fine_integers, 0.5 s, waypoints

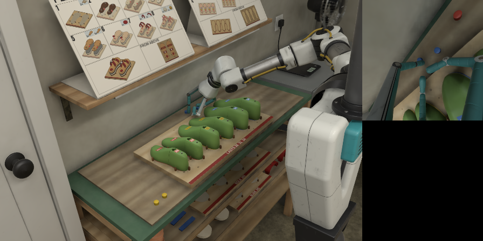R 738 -361 18, 57 12 -81, -80 -14 -59, 9, tips 0 1 199, 14 8 146, -14 8 146. Base. Camera -148 606 785, 59 -61 -53, -74 -67 -5
73790,-36122,1839,-20016,16661,-5293,889,0,67,19919,1356,804,14560,-1393,807,14565,0,0,0

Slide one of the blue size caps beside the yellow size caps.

75154,-36081,2191,-20017,16655,-5303,924,0,136,19926,1360,810,14550,-1418,833,14608,-5,13,-2
